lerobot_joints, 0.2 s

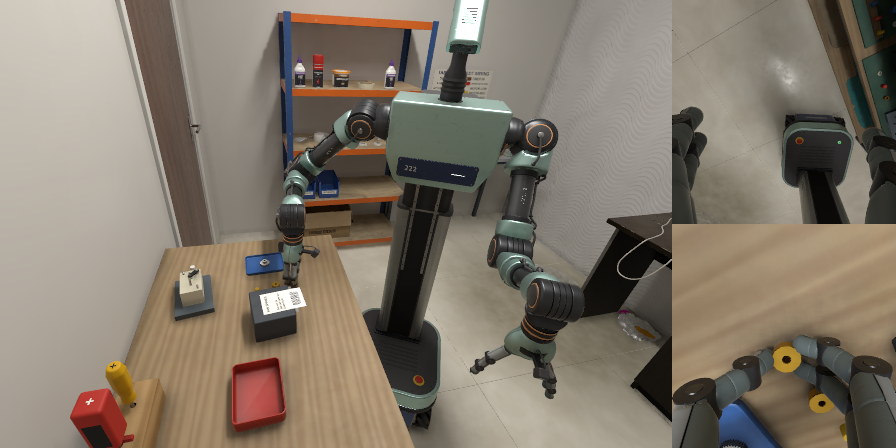R joints -18 45 120 43 -93 15, 334 -374 19, 0 0 -100, 99 10 0, 14, tips 0 -16 145, 12 15 146, -12 15 146. L joints 29 -1 86 -1 -115 90, 551 229 84, 0 0 -100, 0 -100 0, 126, tips 0 75 145, 12 -74 147, -12 -74 147. Torso joints 752. Base. Camera 1087 -51 724, -83 -21 -52, -28 96 5
{"right_j1.pos": -18.1, "right_j2.pos": 45.4, "right_j3.pos": 119.6, "right_j4.pos": 42.7, "right_j5.pos": -93.3, "right_j6.pos": 14.6, "right_grip.pos": 11, "right_thumb_x.pos": 0.0, "right_thumb_y.pos": -16.0, "right_thumb_z.pos": 144.9, "right_index_x.pos": 11.5, "right_index_y.pos": 15.5, "right_index_z.pos": 146.4, "right_middle_x.pos": -11.5, "right_middle_y.pos": 15.0, "right_middle_z.pos": 146.0, "left_j1.pos": 28.8, "left_j2.pos": -1.2, "left_j3.pos": 86.0, "left_j4.pos": -1.1, "left_j5.pos": -114.8, "left_j6.pos": 90.1, "left_grip.pos": 100, "left_thumb_x.pos": 0.0, "left_thumb_y.pos": 75.2, "left_thumb_z.pos": 145.4, "left_index_x.pos": 11.5, "left_index_y.pos": -74.1, "left_index_z.pos": 146.5, "left_middle_x.pos": -11.5, "left_middle_y.pos": -74.1, "left_middle_z.pos": 146.5, "t1.pos": 751.6, "forward.pos": 0.0, "left.pos": 0.0, "turn_left.pos": 0.0}

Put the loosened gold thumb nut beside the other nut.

{"right_j1.pos": -18.1, "right_j2.pos": 45.5, "right_j3.pos": 119.6, "right_j4.pos": 42.8, "right_j5.pos": -93.3, "right_j6.pos": 14.7, "right_grip.pos": 0, "right_thumb_x.pos": 0.0, "right_thumb_y.pos": -15.6, "right_thumb_z.pos": 144.5, "right_index_x.pos": 11.5, "right_index_y.pos": 15.0, "right_index_z.pos": 145.9, "right_middle_x.pos": -11.5, "right_middle_y.pos": 14.5, "right_middle_z.pos": 145.5, "left_j1.pos": 28.8, "left_j2.pos": -1.2, "left_j3.pos": 86.0, "left_j4.pos": -1.1, "left_j5.pos": -114.8, "left_j6.pos": 90.1, "left_grip.pos": 100, "left_thumb_x.pos": 0.0, "left_thumb_y.pos": 75.2, "left_thumb_z.pos": 145.4, "left_index_x.pos": 11.5, "left_index_y.pos": -74.1, "left_index_z.pos": 146.5, "left_middle_x.pos": -11.5, "left_middle_y.pos": -74.1, "left_middle_z.pos": 146.5, "t1.pos": 751.6, "forward.pos": 0.0, "left.pos": 0.0, "turn_left.pos": 0.0}
